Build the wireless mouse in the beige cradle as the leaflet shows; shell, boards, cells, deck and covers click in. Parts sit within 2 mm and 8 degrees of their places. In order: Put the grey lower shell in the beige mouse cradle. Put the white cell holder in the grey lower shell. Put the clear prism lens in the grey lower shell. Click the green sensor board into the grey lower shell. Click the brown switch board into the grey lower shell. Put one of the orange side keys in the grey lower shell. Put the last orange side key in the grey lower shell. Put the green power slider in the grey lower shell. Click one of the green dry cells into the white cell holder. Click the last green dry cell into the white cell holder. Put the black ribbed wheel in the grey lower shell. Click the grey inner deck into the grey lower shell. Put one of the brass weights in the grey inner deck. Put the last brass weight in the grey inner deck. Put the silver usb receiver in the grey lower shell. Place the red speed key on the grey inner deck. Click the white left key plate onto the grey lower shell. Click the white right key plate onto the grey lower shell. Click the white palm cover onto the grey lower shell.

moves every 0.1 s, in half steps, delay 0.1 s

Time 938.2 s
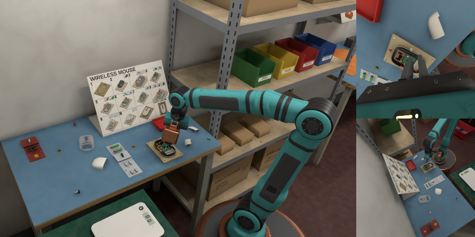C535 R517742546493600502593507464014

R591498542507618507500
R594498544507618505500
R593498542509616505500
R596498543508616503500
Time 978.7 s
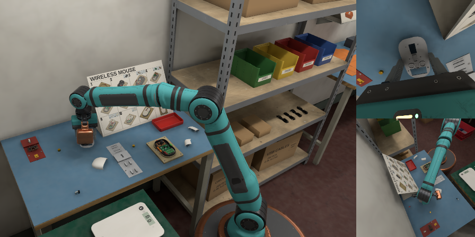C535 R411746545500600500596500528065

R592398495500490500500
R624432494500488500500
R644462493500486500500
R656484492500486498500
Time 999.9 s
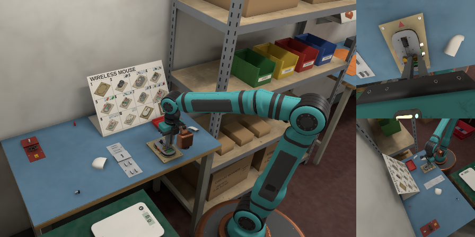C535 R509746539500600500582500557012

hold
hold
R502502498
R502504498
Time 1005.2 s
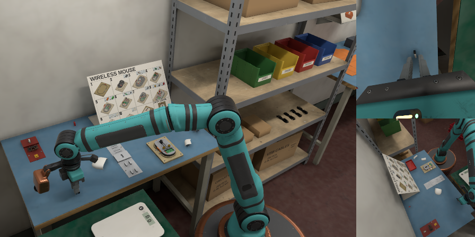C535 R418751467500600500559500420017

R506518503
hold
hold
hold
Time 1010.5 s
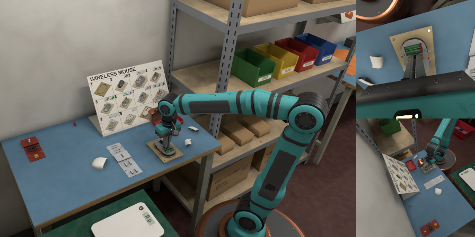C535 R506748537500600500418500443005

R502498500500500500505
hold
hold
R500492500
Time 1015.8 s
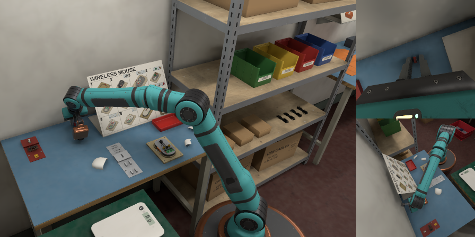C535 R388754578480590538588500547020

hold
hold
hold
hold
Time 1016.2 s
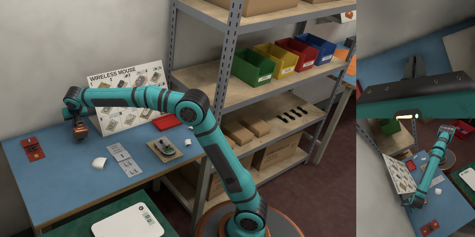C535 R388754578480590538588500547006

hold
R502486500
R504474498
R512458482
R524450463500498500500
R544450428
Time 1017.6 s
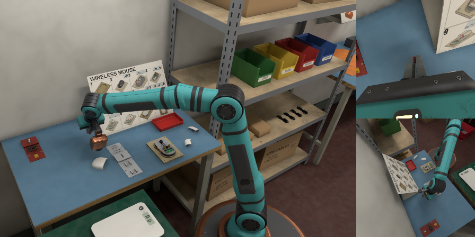C535 R417741547477590537586500551006

R658494478500496500500
R660496488500496500500
R663498495
R663496499498496498500
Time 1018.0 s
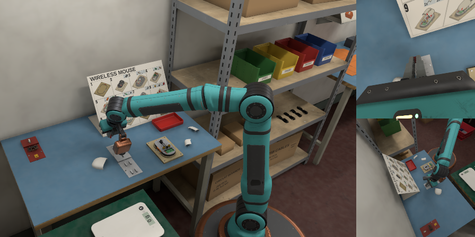C535 R445741542476590536584500554006

R663498501
R661498499500498498500
R659498502500498498500
R659498500
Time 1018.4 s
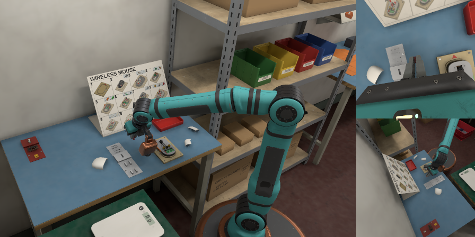C535 R469741542476590535583501555006

R653500500500498500500
R635508498500498500500
R607514500
R566518500500498498500
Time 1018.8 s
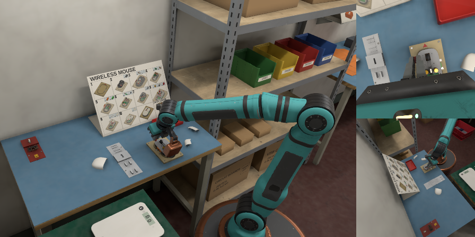C535 R496741542475590535582501557006

R534518500
hold
R504504500
hold
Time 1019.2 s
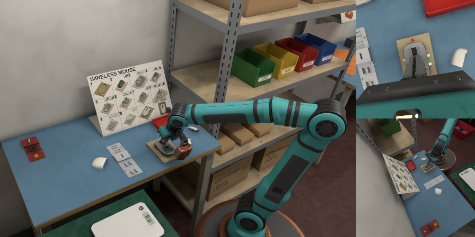C535 R503744542476591535582500557006

R502498500
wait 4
R500498498
hold
hold
hold
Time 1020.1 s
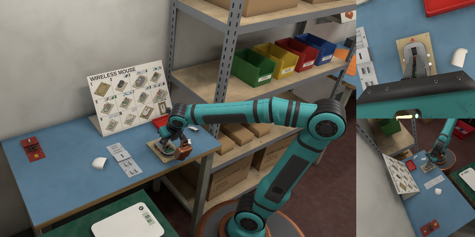C535 R502744542476591535582500557006

R500504496
R500508496
R500510496
R500506498
R502506498
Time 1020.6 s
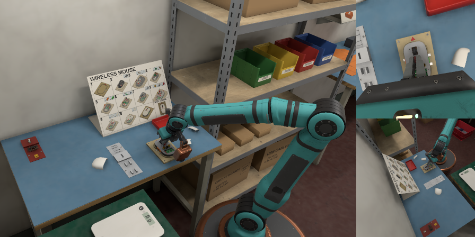C535 R502746542476590535582500557006

R502506500
hold
hold
hold
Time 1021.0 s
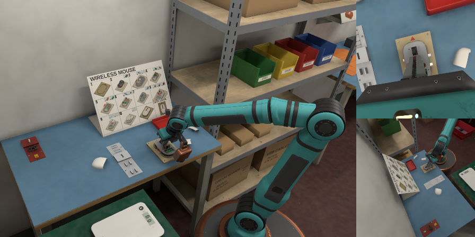C535 R502747542476590535582500557006

hold
R502498498500500500510
R502498498500500500505
hold
hold
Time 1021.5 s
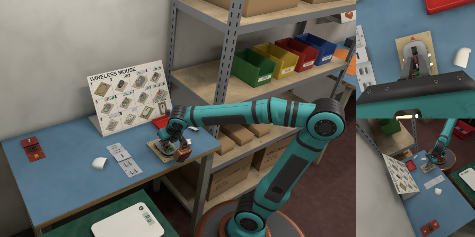C535 R502747541476590535582500557013

R502496500
R502482500
R502468500500504500500
R510462503498518500500
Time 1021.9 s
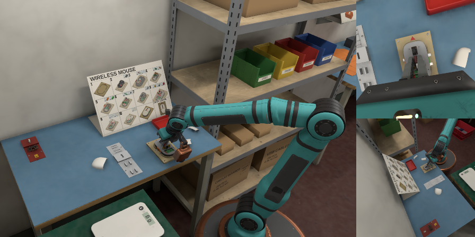C535 R502746541476591535582500557011

R519466508496538498500
R532476516489566495500
R543484521485590496540
R549492523481606496540
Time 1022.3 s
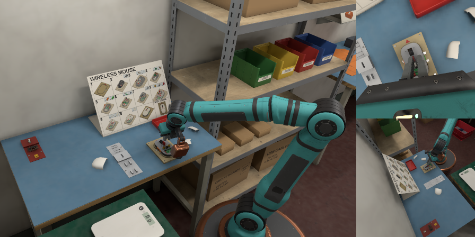C535 R505741543485592536593501536011

R551496522482614498540
R551498520480614500540
R549500521480614504526
R548500519483614508500
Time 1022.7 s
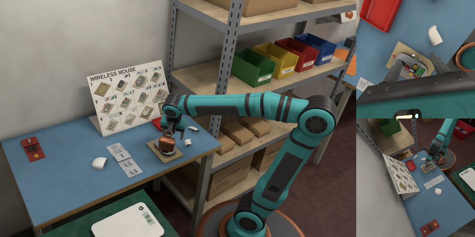C535 R514740547509596525594501465079

R546498519485614510500
R544500519485614512500
R541498519488614516500
R539498520492614517500
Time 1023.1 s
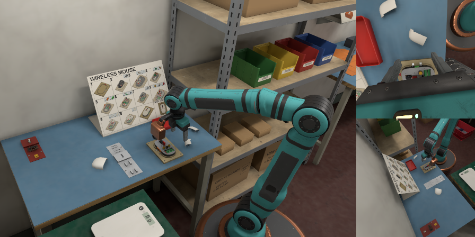C535 R522741551513599509552500415079

R539498520494614519500
R537504522498610518500
R535510522500606518500
R530520519502588514500
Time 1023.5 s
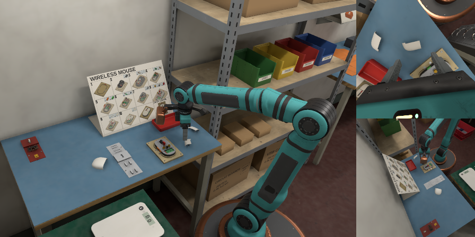C535 R527741554506600500497500400079

R524530513503568512500
R515532508503540506500
R506528503502520504500
R502516502
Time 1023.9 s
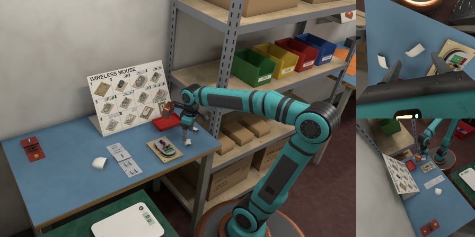C535 R530746556500600500459500409079

R502508500
hold
hold
hold
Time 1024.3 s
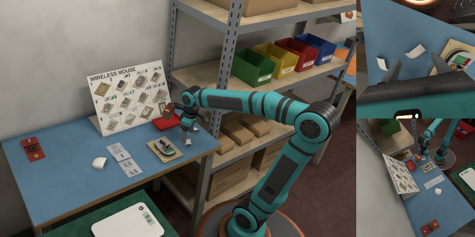C535 R531748556500600500459500409079

R502512498
R502526500
R502542500
R502546500
R500538500
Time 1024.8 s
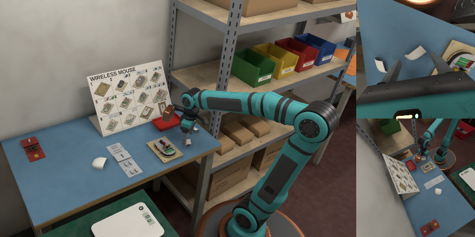C535 R531751556500600500459500409079

R502526498
hold
R502504498
hold
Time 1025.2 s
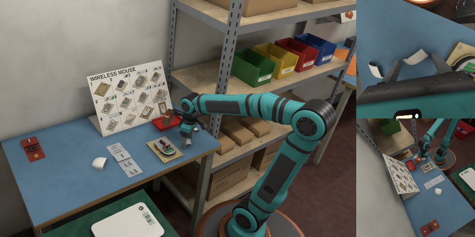C535 R531757556500600500459500409078

R502500500500500500497
hold
R502500500500500500497
hold
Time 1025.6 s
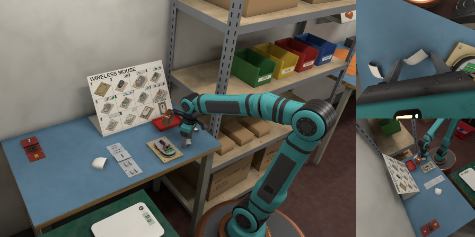C535 R531757556500600500459500409072

R502500498500500500497
hold
R500500498500500500497
hold
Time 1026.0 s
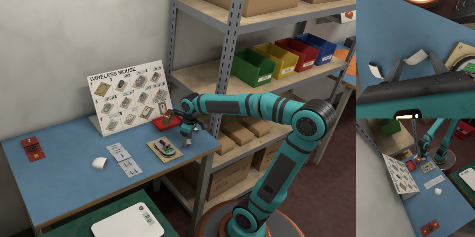C535 R531757556500600500459500409067

R500500498500500500497
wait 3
R502482498
R498462498500498500500
R481430492500492500500
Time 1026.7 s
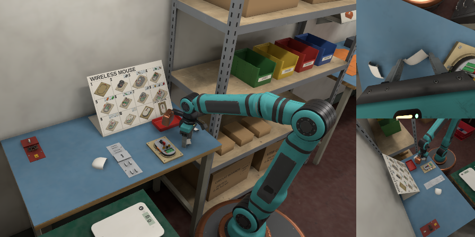C535 R531755556500600500459500409066

R456414483500482500500
R420422467500466500500
R388444455500452500500
R367472447500442500500
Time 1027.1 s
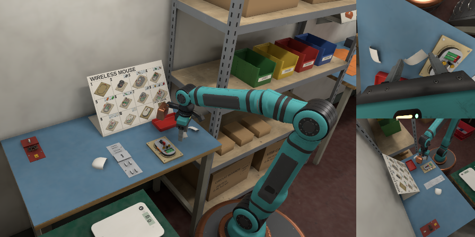C535 R520743552500600500474500403066

R363490445500440500500
R380504452498448500500
R403512461498458502500
R441516475498474502500
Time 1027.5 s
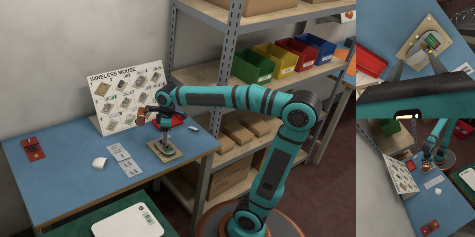C535 R499742544501600500505500400066

R470516487
R491512495
hold
hold
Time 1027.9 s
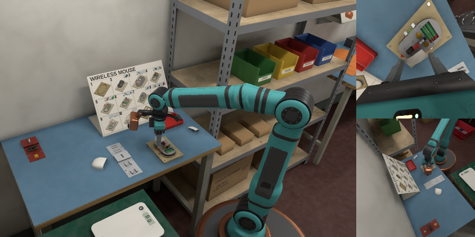C535 R495744543500600500511500401066

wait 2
R502502500
R502508500
R502512500
R502516500
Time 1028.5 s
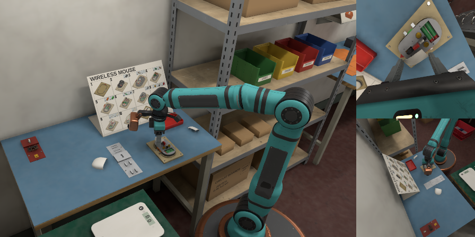C535 R495745543500600500511500401066

R502516500
R502518500
R500514500500498500500
R500510500
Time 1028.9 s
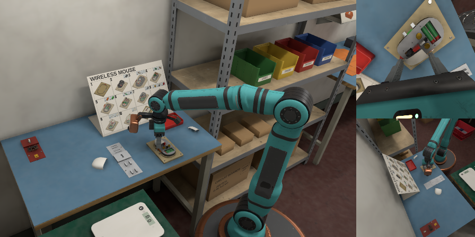C535 R495748543500600500511500401066

hold
R502502498
hold
hold
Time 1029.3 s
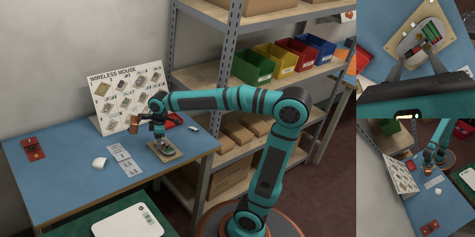C535 R495750543500600500512500401066

R502498500
hold
R502498500500500500505
hold
hold
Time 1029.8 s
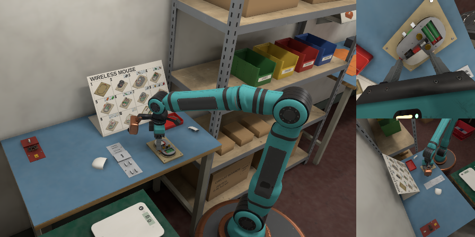C535 R495750543500600500512500401071

hold
R502488500
R502472500
R500464504
R497468510
R497478512
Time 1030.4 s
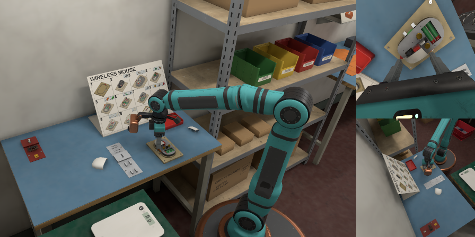C535 R495746543500600500512500401071

hold
R500494504
hold
hold
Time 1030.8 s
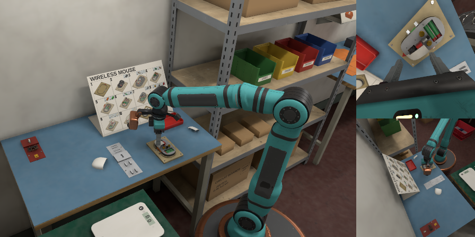C535 R494744545500600500512500401071

hold
R502498500500500500460
R502498500500500500460
R502498500500500500460
R502498498500500500460
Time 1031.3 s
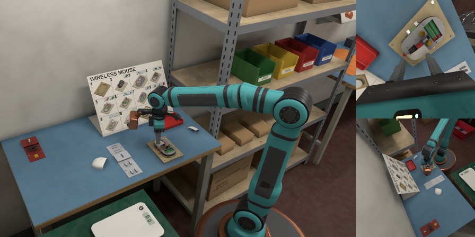C535 R494744545500600500512500401042

hold
hold
R500500500
R500506500
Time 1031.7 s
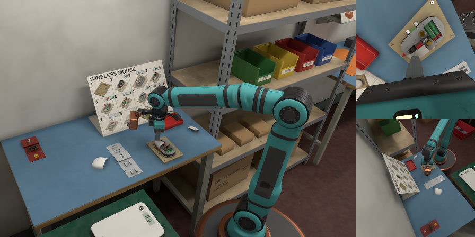C535 R494744544500600500512500401000

R502514500
R502520500
R502522500
R502520500
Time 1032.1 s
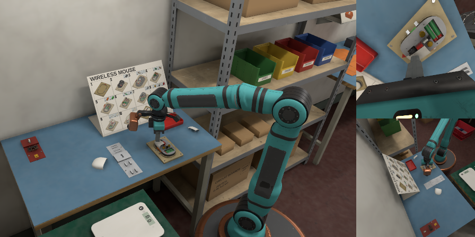C535 R494747545500600500512500401000

R502522500
R500522500
hold
hold
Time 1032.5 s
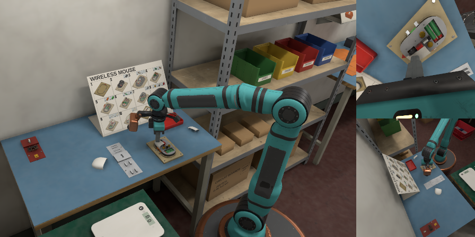C535 R494747545501600500512500401000

R500504500
R502488500502502502500
R509474507502506502500
R522462516502514504500
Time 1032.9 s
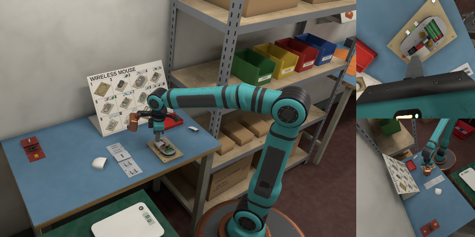C535 R494747545501600500511500401000

R553462540502532502500
R582470563502550502500
R606482582502566500500
R618490593504574500540
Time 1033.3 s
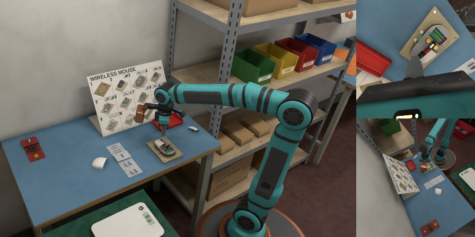C535 R505741554500600501487501401000

R622496597504578498540
R624498598506580497540
R624502596504580498523
R622508595504576498500
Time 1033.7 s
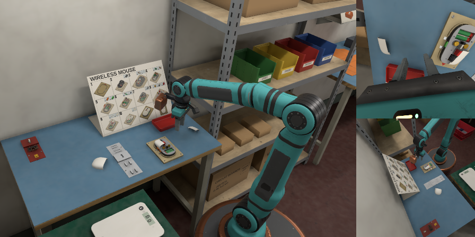C535 R525741570501600502445502417047

R604520581504564498500
R582530563504550496500
R551532538504530496500
R526526517
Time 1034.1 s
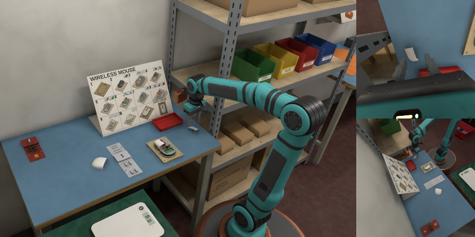C535 R539744581502600502422503437047

R509516505
R502508500502502500500
hold
hold
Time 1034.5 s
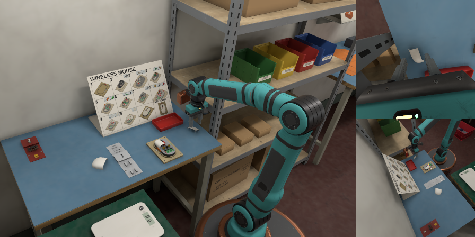C535 R541748582503600503420504441047

hold
R502508500500490498497
R502518500502484498500
R502534502502484498500
R502544500502488500500
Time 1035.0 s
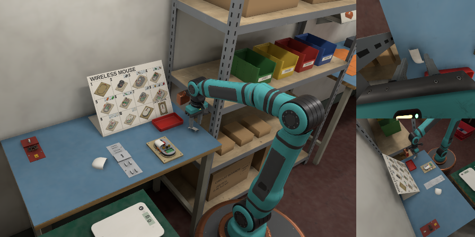C535 R541749582504600503423505437044

R502540500
R502528500
R502514500500500500497
R502504498500500500497
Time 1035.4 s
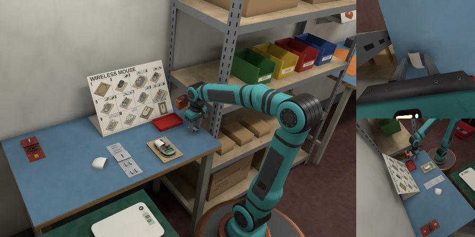C535 R541755583504600504425505434044

R500500498
hold
R500498498500500500497
hold
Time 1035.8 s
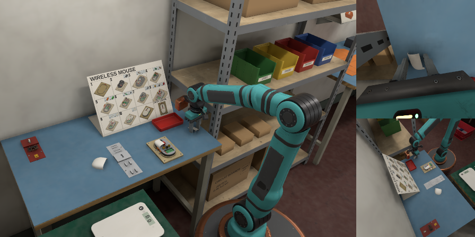C535 R541756582504600504425505434038

R502498498500500500497
hold
R502498498500500500497
hold
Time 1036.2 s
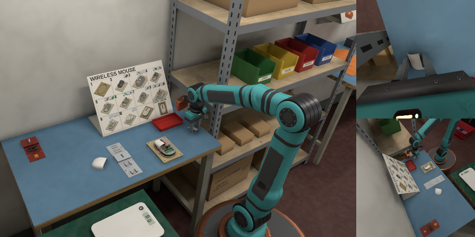C535 R541756582504600504425505434032

R500496500500500500497
hold
R500498500500500500497
R502498498
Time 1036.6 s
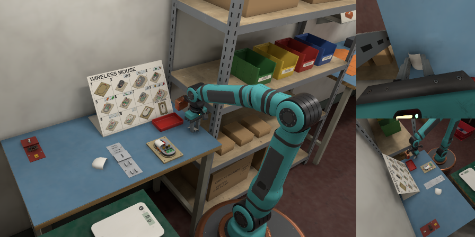C535 R541756583504600503425505434026

R502498498500500500497
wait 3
R500480498
R497460492
R478444468
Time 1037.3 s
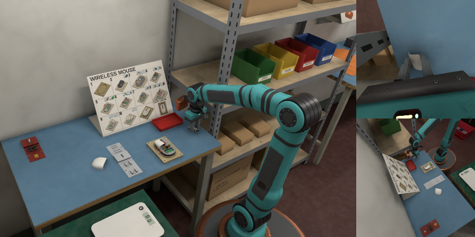C535 R541755582504600503425505434026

R457446441
R429464408
R417488389
R421520394
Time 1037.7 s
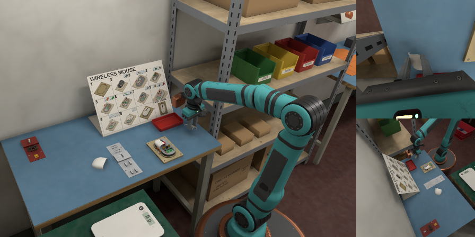C535 R533747573504600504426506434026

R440544418
R464548452
R483540476498502502500
R495524491
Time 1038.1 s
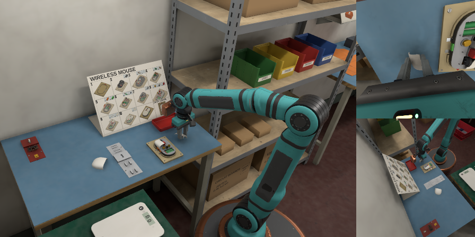C535 R524754560505600504426506433026

R500514496
hold
hold
hold
